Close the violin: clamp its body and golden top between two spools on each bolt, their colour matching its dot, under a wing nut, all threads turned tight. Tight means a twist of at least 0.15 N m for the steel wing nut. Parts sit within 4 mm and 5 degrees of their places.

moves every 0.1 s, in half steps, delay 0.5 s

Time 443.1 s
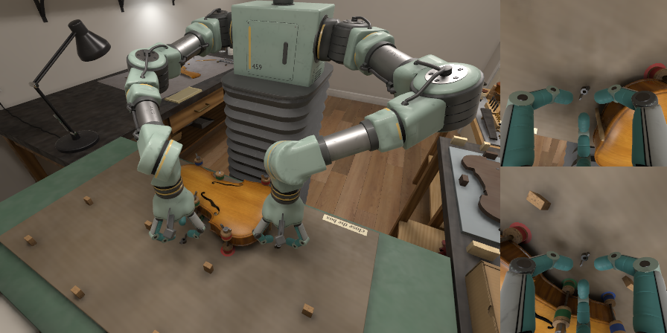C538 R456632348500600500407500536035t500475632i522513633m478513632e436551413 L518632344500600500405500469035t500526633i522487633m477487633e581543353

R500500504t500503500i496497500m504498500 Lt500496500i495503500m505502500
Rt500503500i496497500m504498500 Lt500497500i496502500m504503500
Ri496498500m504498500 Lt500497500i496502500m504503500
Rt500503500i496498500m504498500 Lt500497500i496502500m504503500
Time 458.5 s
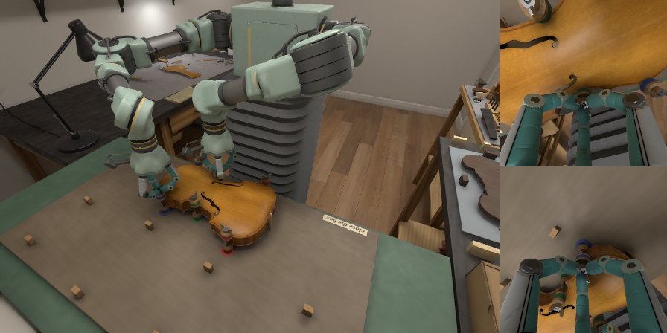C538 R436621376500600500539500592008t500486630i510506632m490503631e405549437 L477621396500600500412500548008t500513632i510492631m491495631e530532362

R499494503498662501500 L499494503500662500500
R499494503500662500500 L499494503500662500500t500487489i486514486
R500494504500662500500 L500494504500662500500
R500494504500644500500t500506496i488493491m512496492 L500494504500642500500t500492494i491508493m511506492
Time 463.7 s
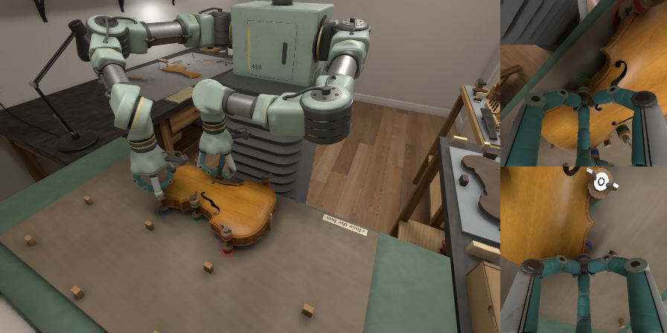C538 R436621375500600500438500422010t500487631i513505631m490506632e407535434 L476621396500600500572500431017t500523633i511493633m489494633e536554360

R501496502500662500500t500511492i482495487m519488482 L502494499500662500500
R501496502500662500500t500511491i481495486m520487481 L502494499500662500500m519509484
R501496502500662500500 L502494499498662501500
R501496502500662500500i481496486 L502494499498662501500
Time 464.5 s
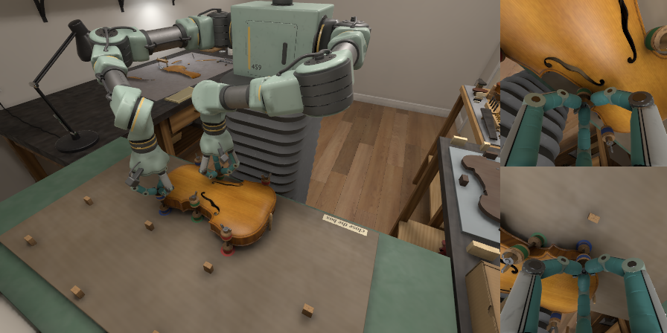C538 R436621375500600500425500567008t500488631i513504631m490506633e405542436 L476621396501600501426501433013t500520632i510494632m490495632e533540360

R501494502500662500500 L500494500499662503500
R502494503500662500500t500511492i481497486 L500494500499662503500t500486490i482510485m519508484
R502494503500662500500 L498494501499662503500
R502494503500662500500 L499494503500662500500
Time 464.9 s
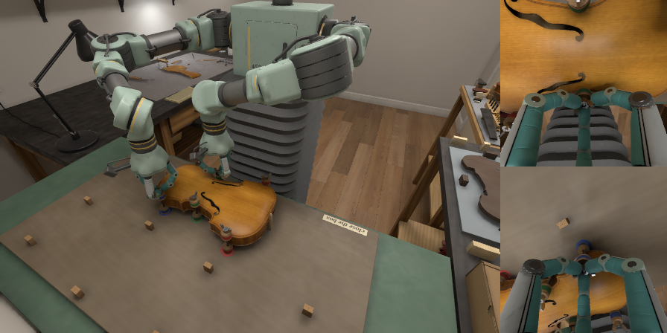C538 R436621375500600500503500600008t500488631i512504631m490506633e405546437 L476621396501600501401501514013t500520632i510494632m490495632e530534361

R502494503500662500500 L499494503500662500500
R502494503500662500500i480498486m519486481 L499494503500662500500
R502494503500662500500 L501494502501662502500
R504494502500662500500 L501494502501662502500m520507485
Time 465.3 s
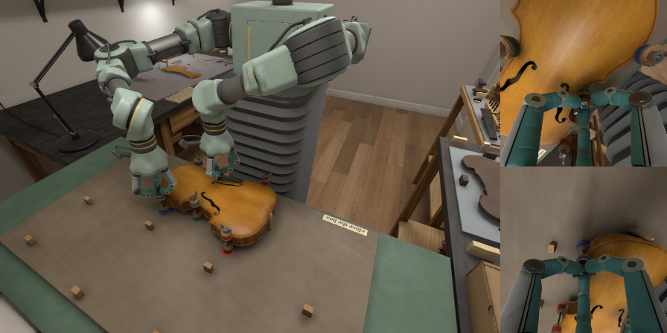C538 R436621375500600500579500562008t500488631i512504631m490506633e405552438 L476621396500600500447500585013t500520632i510494632m490495632e528528363

R504494502500662500500i482497487m519487482 L501494502502662499500t500486491i483510486m518508485
R504494502500630500500t500505496i491498494m510493492 L501492502502628499500t500493496i491505494m510503494
R504494502500578500500t500499500i499500500m501500500 Lt500501500i499500500m500501500
R503492501500530500500t500498500i501501500m499501500 L501492502500530500500t500502500i501499500m499499500
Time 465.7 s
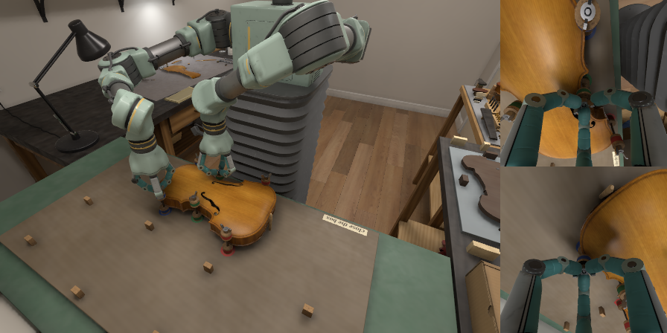C538 R436621375500600500598500479008t500488631i512504632m490506633e405558439 L476621396500600499530500595013t500520632i510493632m490495632e526523365

R503492501500502500500t500497500i502502500m498502500 L501492502500502500500t500503499i503499499m498499499
R501494502500490500500t500496499i503503499m497502499 L504494502500490500500t500503499i504498499m497498499
R501496502500486500500t500491500i507506500m491505499 L503496501500486500500t500507500i510495500m489493500
R501498502500458500500t500488501i512510500m489506499 L503498501500458500500t500508501i510494501m489492501
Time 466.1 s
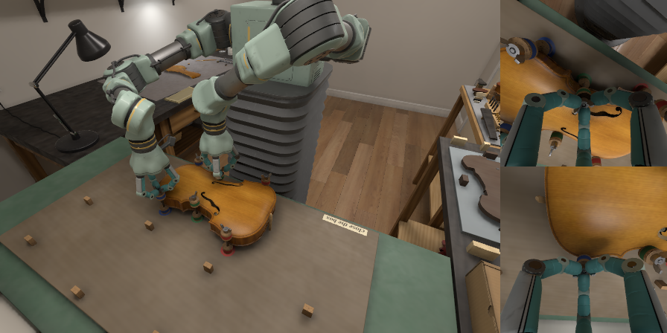C538 R436621375500600500553500415008t500488631i512504632m490506633e406564440 L476621396500600500589500545013t500521633i510493632m490495632e524520367

R503498501500416500500i510508501 L504498502500416500500t500504500
R503496501501376502500t500495501i504504501 L504498502500376500500t500498499m496497500
R503496501501354502500m498501500 L504496502500354500500t500496499i502499500
R502496503501344502500 L504498502500344500500e510520489
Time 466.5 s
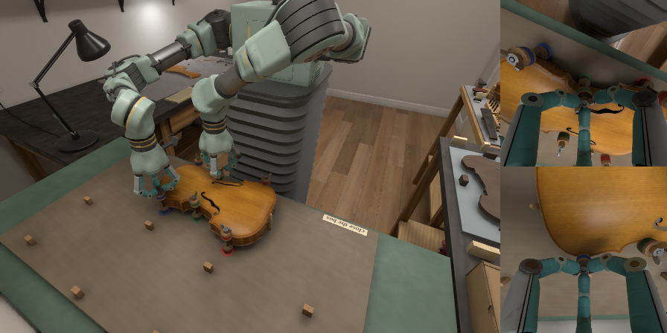C538 R436620375500600500549500413015t500484631i515506632m487508633e406565440 L476620396500600500591500541020t500525633i513492631m487494632e524519367

R501496502500342500500 L503498501500342500500i501500500
R501496502500340500500i499500500 L503498501500340500500
R503498501500340500500 L503498501500340500500
R504498502500340500500 L501498502500340500500
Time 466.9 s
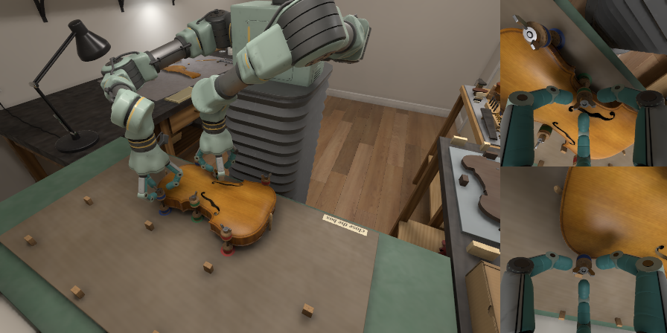C538 R436620375500600500582500443038t500474632i525514633m477514632e406562439 L476620396500600500565500576038t500529633i522487632m477487633e525520367

R504496502498340501500 L504498502500340500500
R504496502498340501500 L503496501498340501500
R503496501500340500500 L504498502498338501500
R503496501500340500500 L501498502498338501500
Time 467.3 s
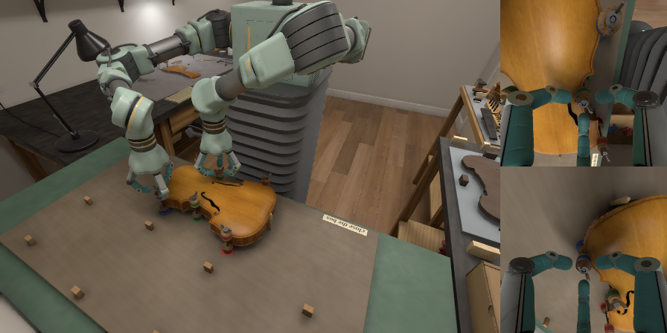C538 R436620375500600500597500524037t500473633i523513633m477514632e405555438 L476620396500600500486500599037t500527632i523487632m477487632e527523365

R503498501500340500500 L501498502500340500500
R501498502500340500500 L503498501500340500500
R501498502500340500500e507480491 L503498501500340500500
R501496502500340500500 L503498501500340500500
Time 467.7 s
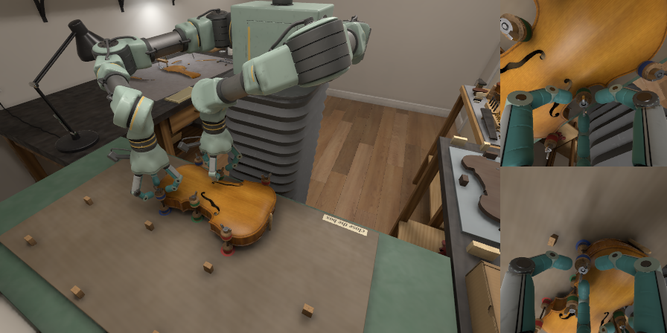C538 R436620375500600500544501590037t500474633i523513633m477514632e404549438 L476620396500600500415500553037t500527632i523487632m477487632e529528363

R501496502498338501500 L504498502500340500500
R501496502498338501500 L504498502500338500500
R504498502498338501500 L502498503500338500500
R503496501500340500500 L501498502500340500500
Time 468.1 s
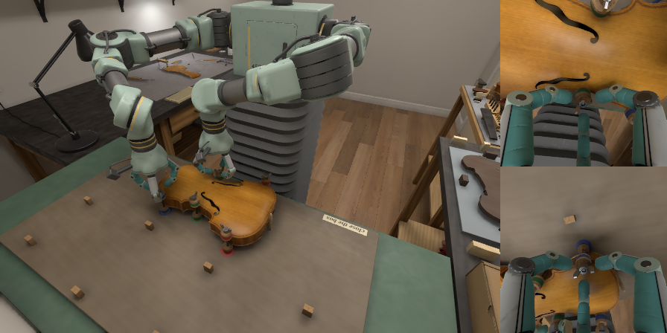C538 R436620375500600500461500592037t500474633i523513633m477514632e405544436 L476620396500600500405500470037t500527632i523487632m477487632e531534361

R504496502500340500500 L501498502500340500500
R501496502501340502500 L503498501500340500500
R501498502498340501500t500501500i499499500 L503498501500340500500t500499500m501500500
R502498503500372500500t500505500i496497500m504497500 L503498501500372500500t500495500i496503500m504502500
